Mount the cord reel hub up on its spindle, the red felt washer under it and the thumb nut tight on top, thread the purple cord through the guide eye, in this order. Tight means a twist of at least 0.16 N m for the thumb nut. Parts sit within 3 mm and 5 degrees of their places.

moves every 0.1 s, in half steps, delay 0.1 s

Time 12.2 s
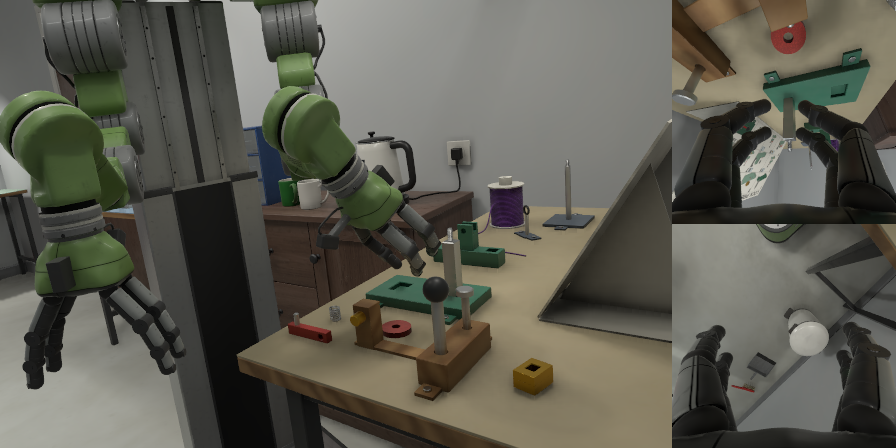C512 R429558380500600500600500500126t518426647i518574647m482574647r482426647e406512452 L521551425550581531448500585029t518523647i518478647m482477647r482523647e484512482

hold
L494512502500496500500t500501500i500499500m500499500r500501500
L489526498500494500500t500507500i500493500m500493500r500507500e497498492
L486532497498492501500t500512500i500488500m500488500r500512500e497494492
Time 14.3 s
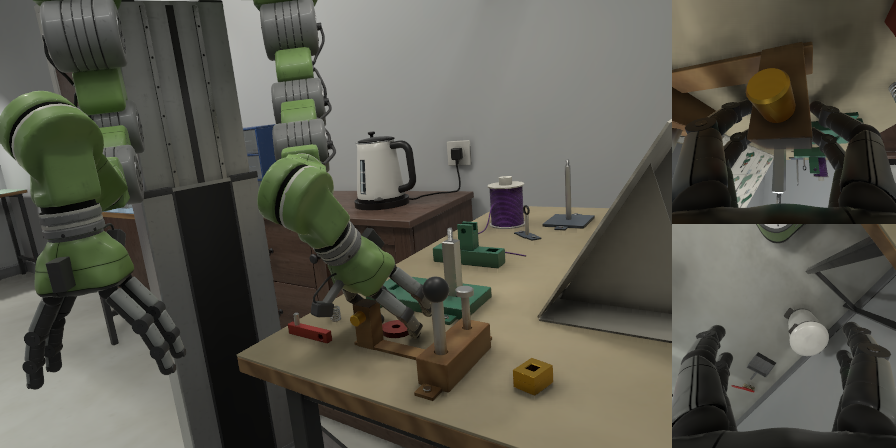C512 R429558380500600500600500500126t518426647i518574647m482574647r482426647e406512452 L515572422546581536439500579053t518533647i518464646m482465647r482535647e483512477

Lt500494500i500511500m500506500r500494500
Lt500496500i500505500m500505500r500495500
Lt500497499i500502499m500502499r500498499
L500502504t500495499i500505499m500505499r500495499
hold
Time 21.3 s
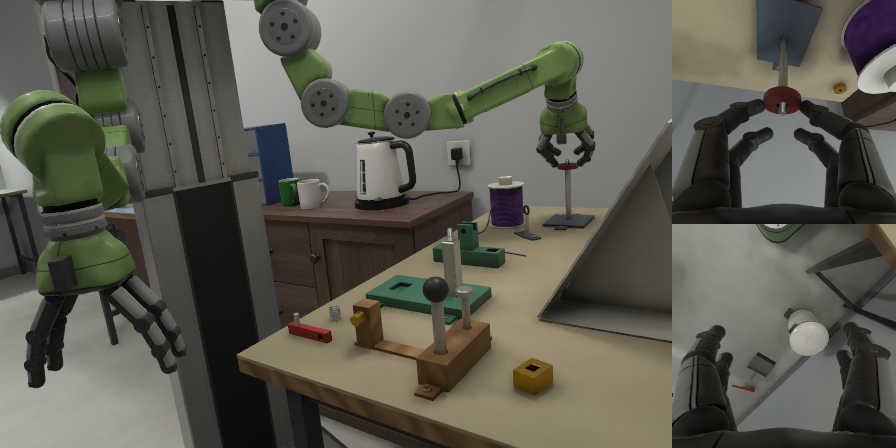C512 R429558380500600500600500500126t518426647i518574647m482574647r482426647e406512452 L628540543527581552412500547037t518524647i518471646m482480645r482520645e536504522

L496554500
L496556500
L497558499
L498556501
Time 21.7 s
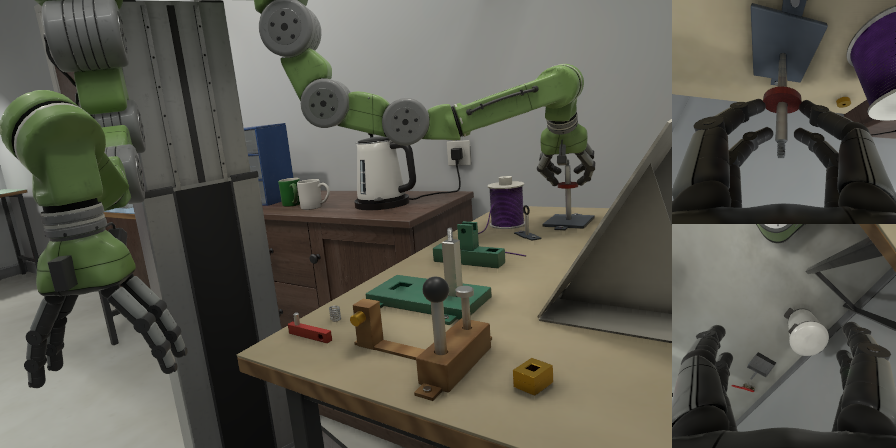C512 R429558380500600500600500500126t518426647i518574647m482574647r482426647e406512452 L628552543527581552412499547037t518524647i518471646m482480645r482520645e535508523

L498554501
L497552499
L496544500
L496532500
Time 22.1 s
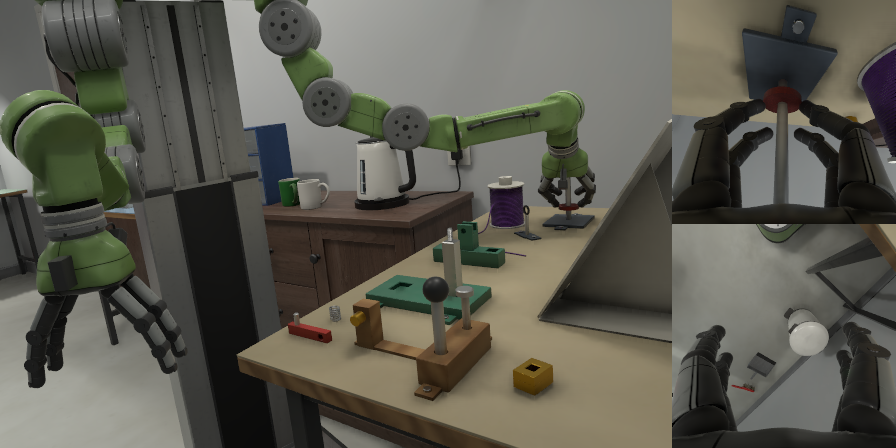C512 R429558380500600500600500500126t518426647i518574647m482574647r482426647e406512452 L629565543527581552412499547037t518524647i518471646m482480645r482520645e535510523

L498516501
hold
L497498499499500498500
hold
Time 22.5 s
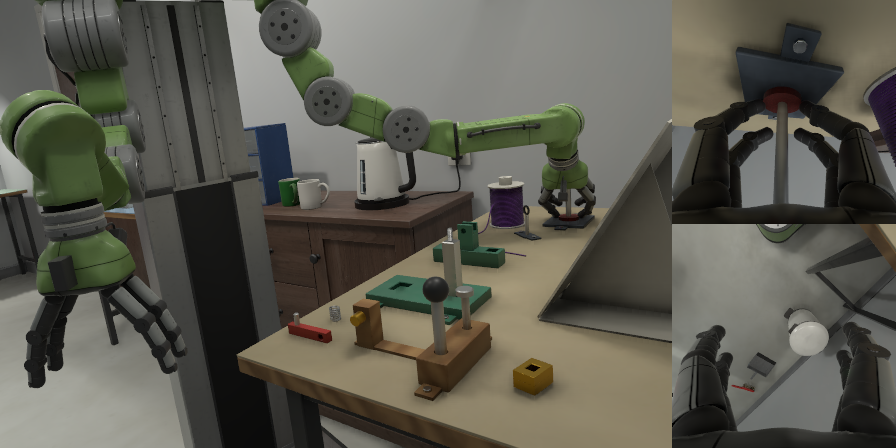C512 R429558380500600500600500500126t518426647i518574647m482574647r482426647e406512452 L628569543527581552412500547037t518524647i518471646m482480645r482520645e535511523

hold
L498498501
Lt500497499i500505499
Lt500499500i500502500
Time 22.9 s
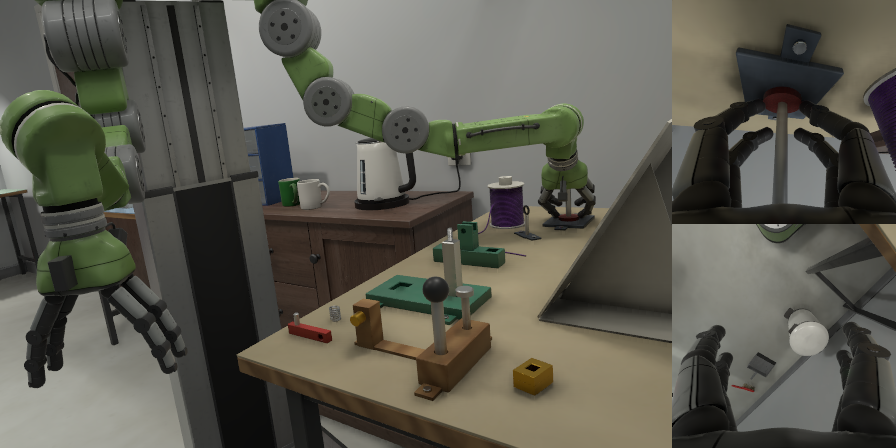C512 R429558380500600500600500500126t518426647i518574647m482574647r482426647e406512452 L628570543528581552412500547037t518524647i518471646m482480645r482520645e535511523

Lt500501500i500499500m500499500r500501500
Lt500501500m500498500r500502500
L497496499t500502500i500498500m500497500r500503500
L493484493t500503500i500497500m500497500r500503500
L489470483500498500500t500506500i500494500m500493501r500507501
L487460475498494501500t500511500i500489500m500487501r500513501
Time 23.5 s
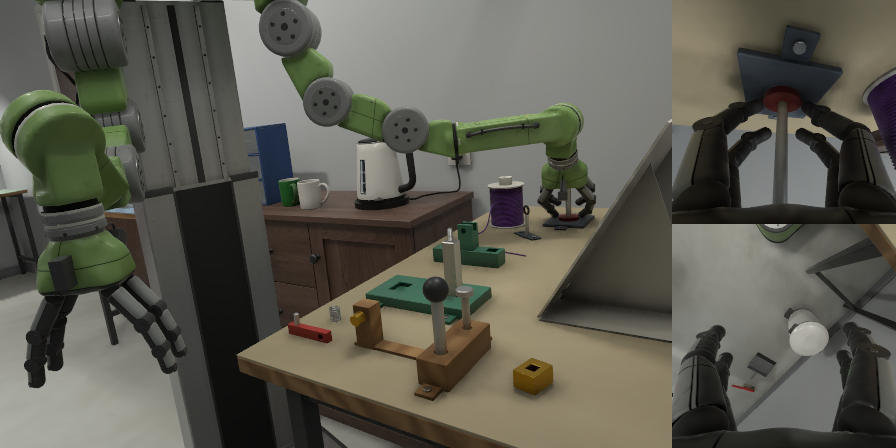C512 R429558380500600500600500500126t518426647i518574647m482574647r482426647e406512452 L628568542528581551412500547041t518527647i518469647m482477645r482523645e534511522

L486454466493488504500t500515500i500485500m500482501r500518501
L490444454485472507500t500517500i500482500m500480501r500520501
L495436447478456509500t500518499i500481499m500480500r500520500
L493430440469444508500t500518500i500481500m500480500r500520500
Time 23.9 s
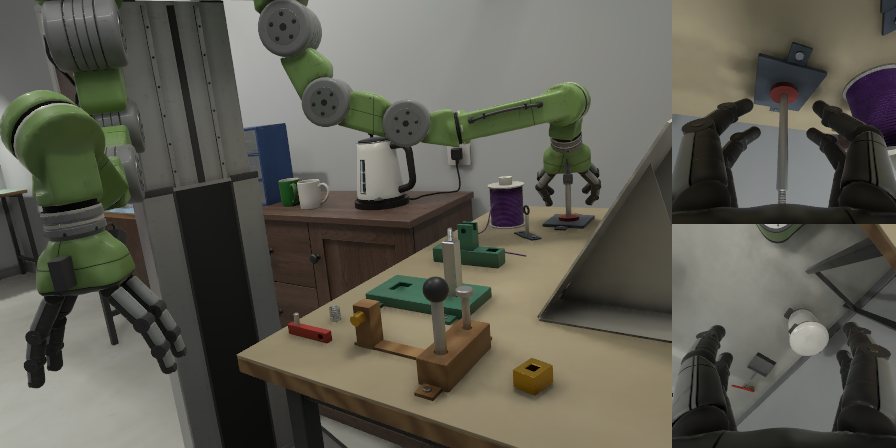C512 R429558380500600500600500500126t518426647i518574647m482574647r482426647e406512452 L625559535520585549407501537071t518542647i518455647m482460647r482540647e537506519

L484428441464436506500t500515500i500482500m500481500r500519500
L460430459462434503500t500512500i500489500
L437436483463436497500t500508500i500497500
L415450509466444495500i500502500
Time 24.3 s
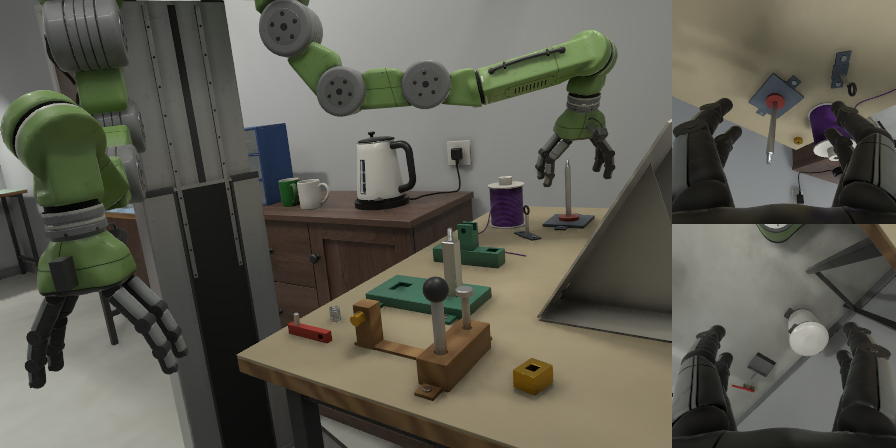C512 R429558380500600500600500500126t518426647i518574647m482574647r482426647e406512452 L621544522499595531400501493113t518562647i518433647m482438647r482562647e546489518

L407462528473452496500t500501500
L410478548478448495500t500499500
L422490564482440495500
L443502574488430496500e446508539
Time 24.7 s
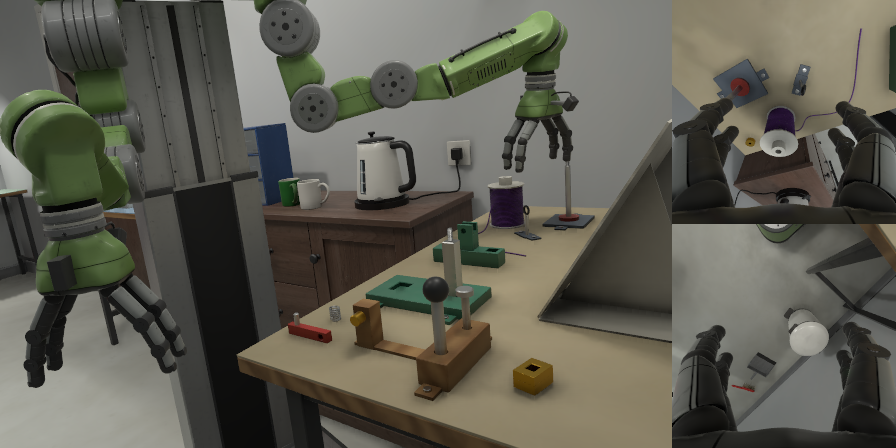C512 R429558380500600500600500500126t518426647i518574647m482574647r482426647e406512452 L603536527498600509411502454115t518566647i518435647m482436647r482564647e529488527

Re501500497 L466510581491424496500e470518535
L485518581494424499500e489512531
L497520573497430499500e500504526
L502516556499448498500
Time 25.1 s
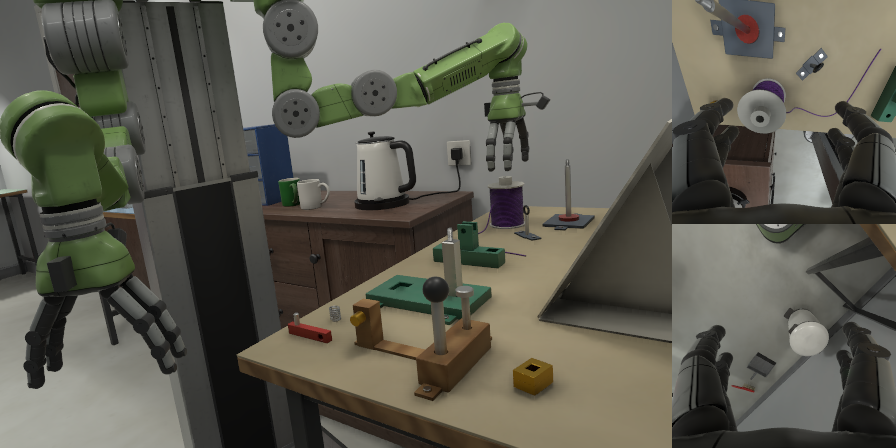C512 R429558380500600500600500500126t518426647i518574647m482574647r482426647e406512452 L595538543499600500449500414115t518565647i518435647m482436647r482564647e520491535

L503512538502464499500
L500506519502482499500
hold
hold
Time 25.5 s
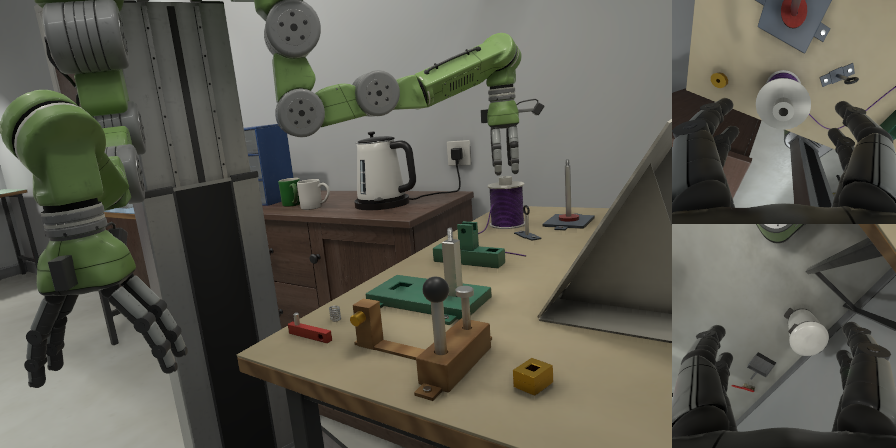C512 R429558380500600500600500500126t518426647i518574647m482574647r482426647e406512452 L596541552500600500476500403115t518565647i518435647m482436647r482564647e521491539

hold
hold
L498516501t500498500i500502500m500502500r500498500
L498534501t500492500i500507500m500507500r500493500
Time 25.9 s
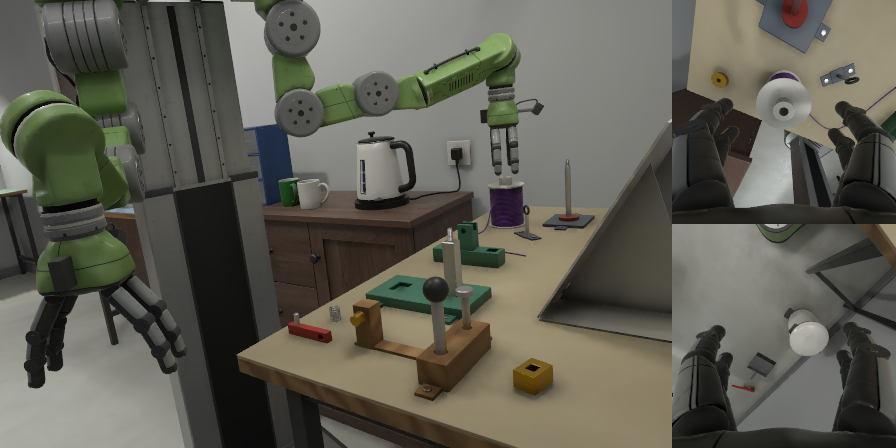C512 R429558380500600500600500500126t518426647i518574647m482574647r482426647e406512452 L596541552500600500476500403115t518565647i518435647m482436647r482564647e521491538

L498548501t500489500i500511500m500511500r500489500
L497554502t500490500i500511500m500511500r500489500
L497546502t500493500i500511500m500511500r500489500
L497532499t500495500i500511500m500511500r500489500
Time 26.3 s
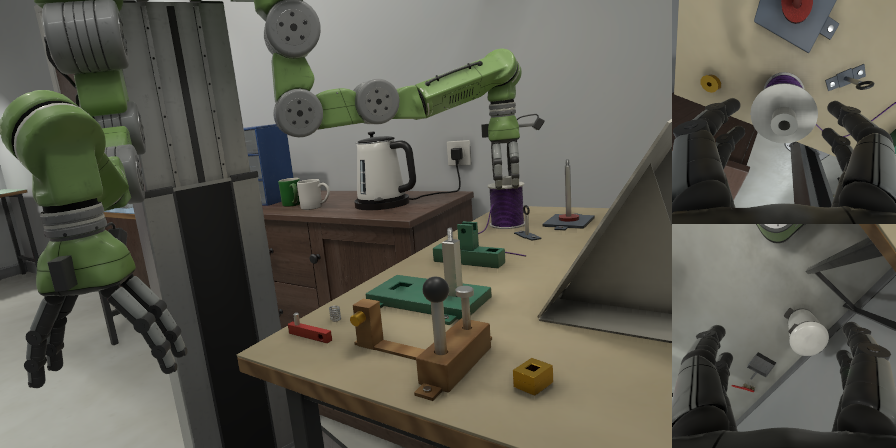C512 R429558380500600500600500500126t518426647i518574647m482574647r482426647e406512452 L596551552500600500476500403095t518555647i518444647m482445647r482555647e520496538

L497516499t500496500i500511500m500511500r500489500
Lt500494500i500511500m500511500r500489500
Lt500493500i500511500m500512500r500488500
Lt500491500i500510500m500505500r500495500
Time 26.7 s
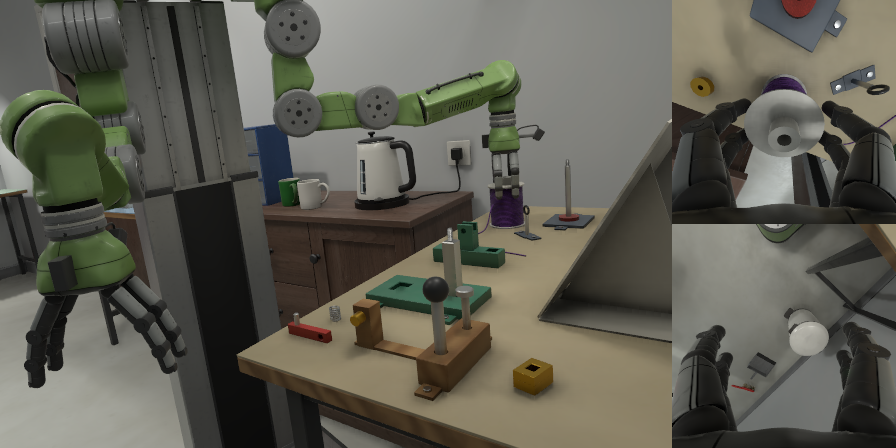C512 R429558380500600500600500500126t518426647i518574647m482574647r482426647e406512452 L596556552500600500475500403076t518549647i518457647m482458647r482542647e520499538

Lt500491500i500501500m500500499r500500499
Lt500491499
Lt500498499i500506499m500506499r500494499
Lt500493499i500518497m500518498r500483498
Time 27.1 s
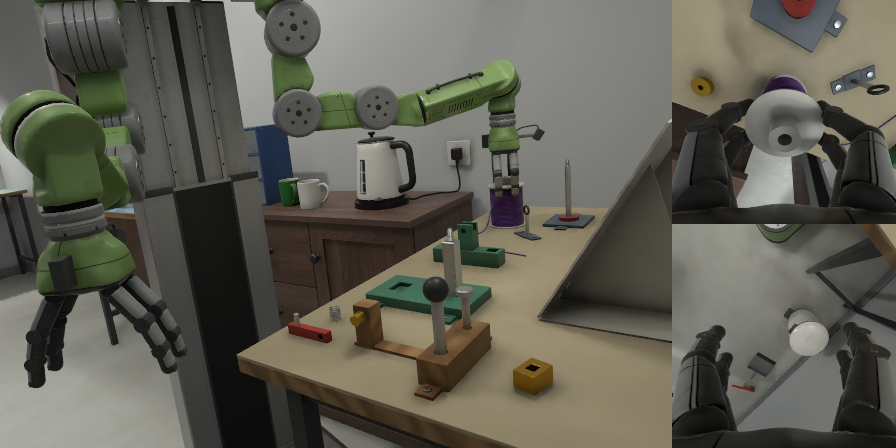C512 R429558380500600500600500500126t518426647i518574647m482574647r482426647e406512452 L596556552500600500476500403063t518540647i518460647m482460646r482540646e520499538

Lt500487497i500528493m500528494r500475495
Lt500483497i500528493m500528494r500473494
Lm500525494r500472494
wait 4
L498494501
L498478501
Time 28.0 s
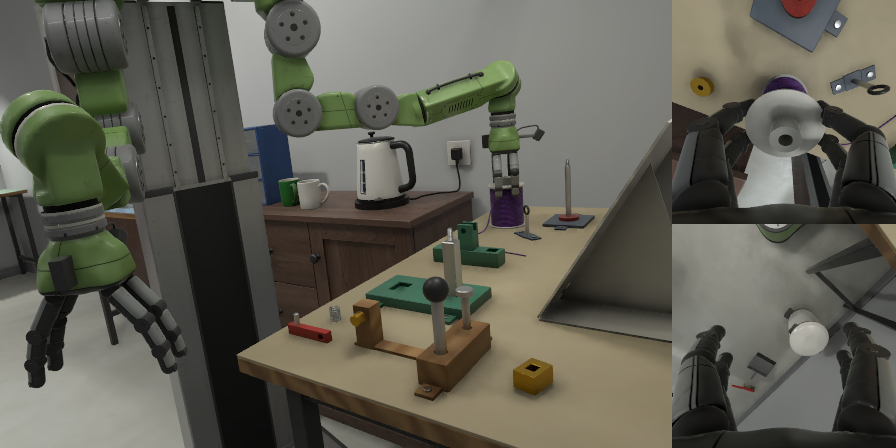C512 R429558380500600500600500500126t518426647i518574647m482574647r482426647e406512452 L596556552500600500475500403060t518540646i518464646m482464646r482539646e520499538

L500458500500500496500
L506436494499500491500
Re500498500 L511420491496500486500e497480499
L517406489495500482500
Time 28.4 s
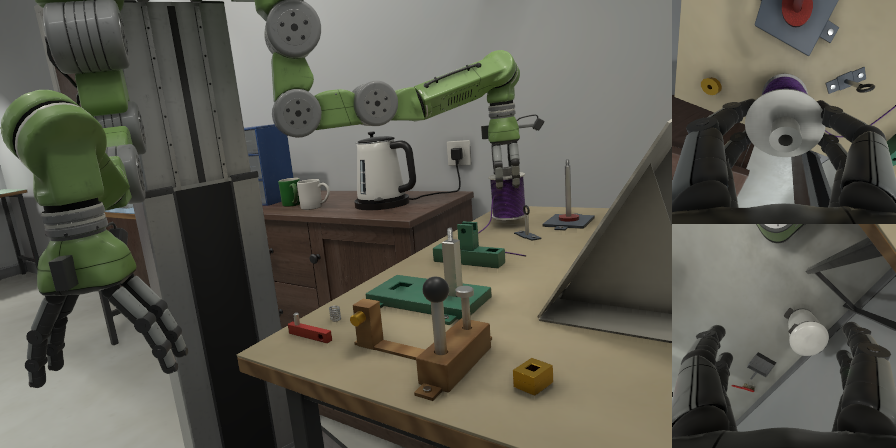C512 R429558380500600500600500500126t518426647i518574647m482574647r482426647e406512452 L597548552503600500476501403060t518540646i518464646m482464646r482539646e519496538

L521400489494500480500
L526398486493500478500
L534400486495500482500
L549414481
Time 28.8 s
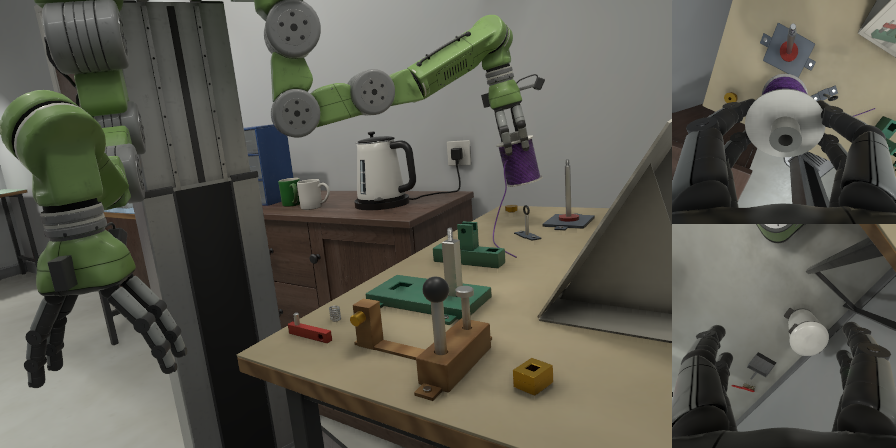C512 R429558380500600500600500500126t518426647i518574647m482574647r482426647e406512452 L602527549518598496476500403060t518540646i518464646m482464646r482539646e519489538

L568434476500500504500
L577466475503500517500
L578492477505500523500
L565506480505500523500
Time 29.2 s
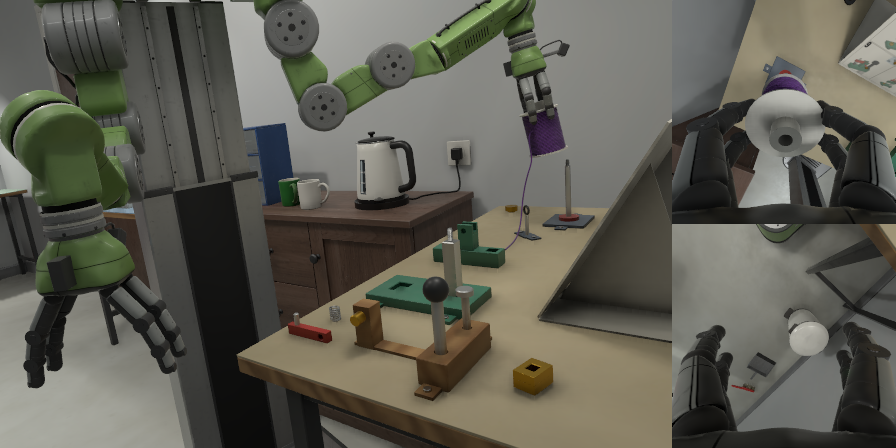C512 R429558380500600500600500500126t518426647i518574647m482574647r482426647e406512452 L616514544515599496476500403060t518540646i518464646m482464646r482539646e534476538

L548508486507500519500
L523504492505500511500
L505498497
hold
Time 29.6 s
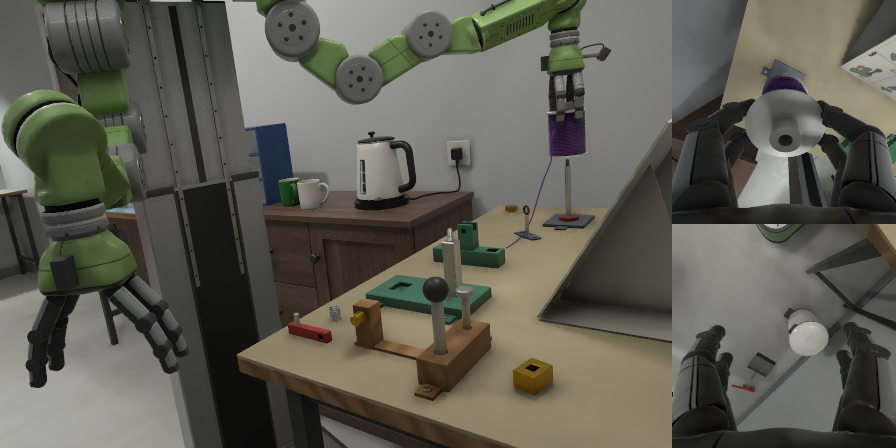C512 R429558380500600500600500500126t518426647i518574647m482574647r482426647e406512452 L628516541499600500476500403060t518540646i518464646m482464646r482539646e551464536

hold
hold
hold
hold
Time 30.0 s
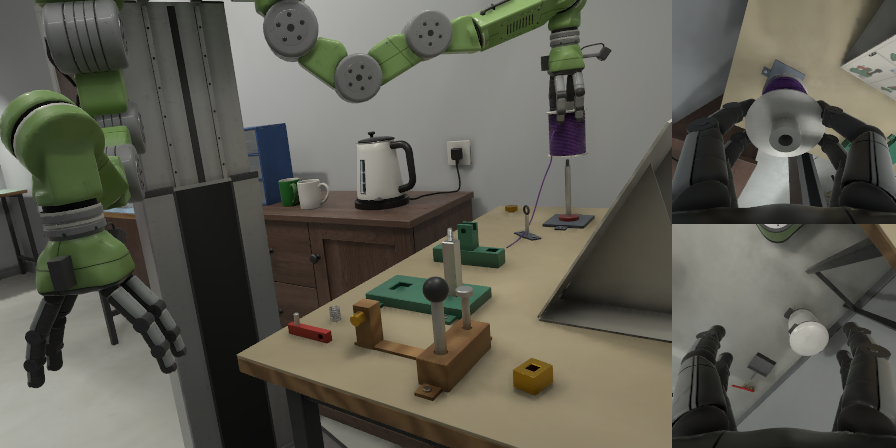C512 R429558380500600500600500500126t518426647i518574647m482574647r482426647e406512452 L628516541500600500476500403060t518540646i518464646m482464646r482539646e551465536

hold
hold
hold
L494504502
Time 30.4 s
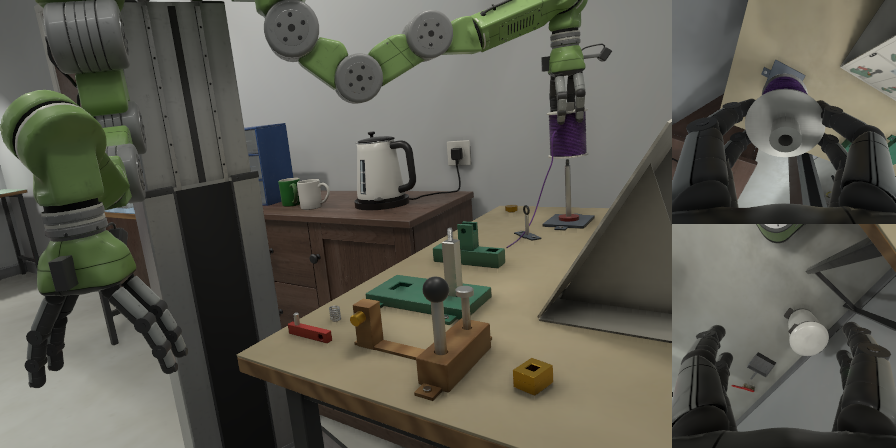C512 R429558380500600500600500500126t518426647i518574647m482574647r482426647e406512452 L628516541500600500476500403060t518540646i518464646m482464646r482539646e551465536

L492514503e500520500
L495518503
L497518502
L496518500
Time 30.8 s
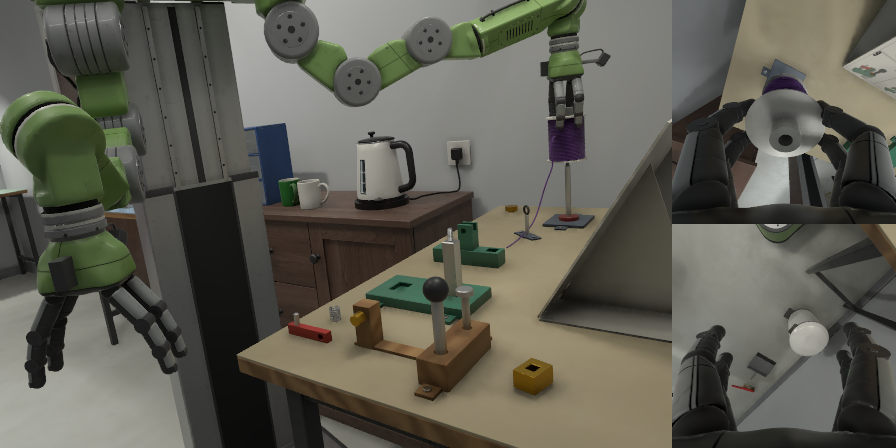C512 R429558380500600500600500500126t518426647i518574647m482574647r482426647e406513452 L627520541500600500476500403060t518540646i518464646m482464646r482539646e551468536

L496522500
L496530500
L496542500
L497552499
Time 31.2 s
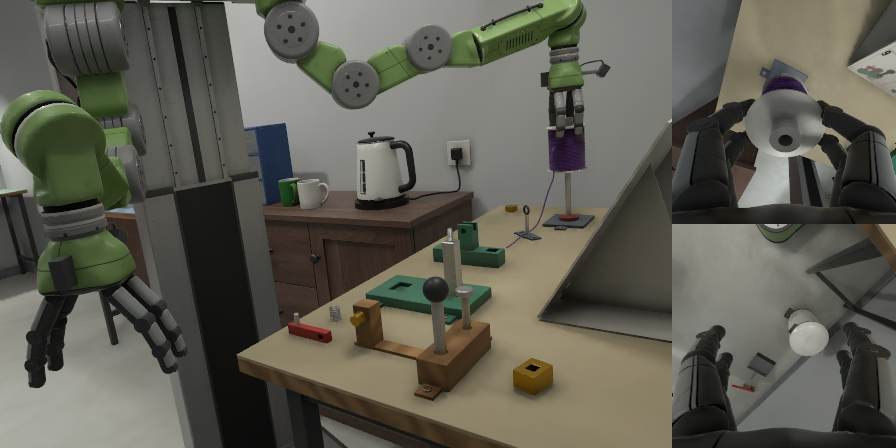C512 R429558380500600500600500500126t518426647i518574647m482574647r482426647e406513452 L627526541500600500476500403060t518540646i518464646m482464646r482539646e550472536

L497558499
L498558501
L497558502
L496554500
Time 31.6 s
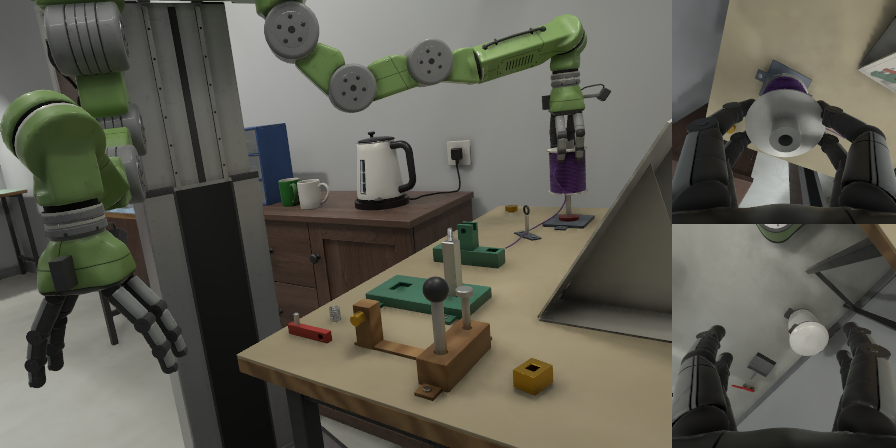C512 R429558380500600500600500500126t518426647i518574647m482574647r482426647e406513452 L628539541500600500476500403060t519540646i518464646m482464646r482539646e550479536

L496546500
L496534500
L496522500
L496510500
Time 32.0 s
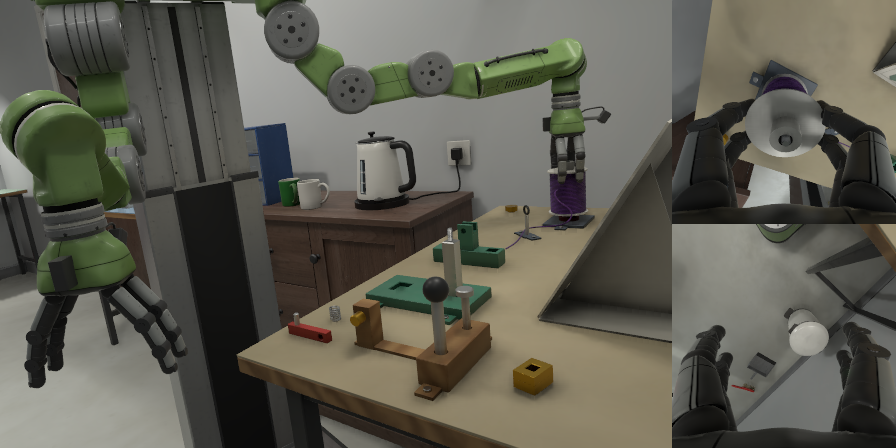C512 R429558380500600500600500500126t518426647i518574647m482574647r482426647e406513452 L627550541500600500476500403060t519540646i518464646m482464646r482539646e550485536

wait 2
Lt500492499i500513498m500513498r500486498
Lt499500500i500501500m500501500r500500501
Lt500501500i500499500m500499500r500501500e502506499
Lt500501500i500499500m500499500r500501500
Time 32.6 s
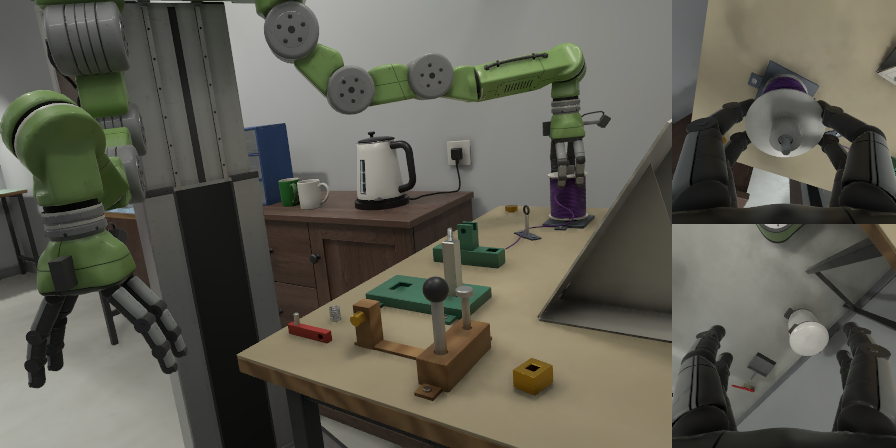C512 R429558380500600500600500500126t518426647i518574647m482574647r482426647e406513452 L627552541500600500476500403061t519540646i518463647m482463646r482540646e550486536

Lt500502500i500498500m500498500r500501500
Lt500502500i500498500m500498500r500502500
Lt500508500i500489500m500489500r500508500
Lt500510500i500487500m500487500r500511500
